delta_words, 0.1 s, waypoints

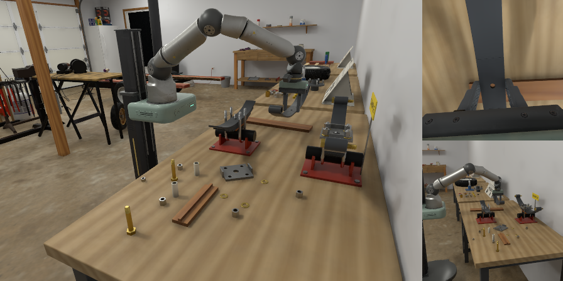R 342 302 1107, 0 100 0, -86 0 52, 45. Base. Camera 1216, -1 37 93, 100 3 0

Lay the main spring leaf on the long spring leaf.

R left 31 up 19 near 17 cw 2 close 10 B500500500
